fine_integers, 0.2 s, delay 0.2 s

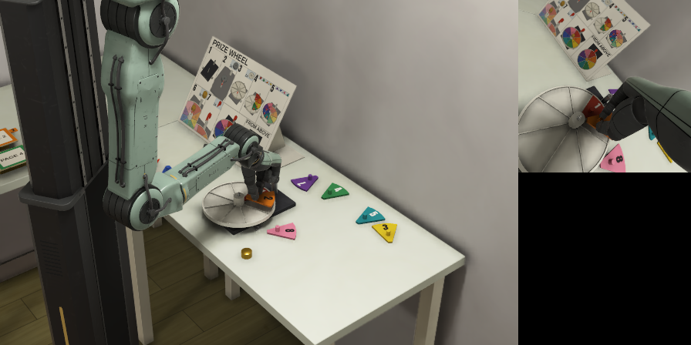R 186 381 76, 0 1 -100, 19 98 1, 0, tips 19 42 149, 22 67 151, 8 54 76, -14 52 67. Base. Camera 735 -1331 1367, -25 79 -56, 95 30 0
18607,38098,7625,-2985,-31224,-109,0,1938,4244,14862,2167,6726,15058,843,5355,7576,-1417,5202,6737,0,0,0

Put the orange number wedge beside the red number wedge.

18718,37873,6658,-3124,-31246,17,25,2058,5049,14655,2338,5815,14780,841,5353,7559,-1421,5210,6739,27,-1,-1
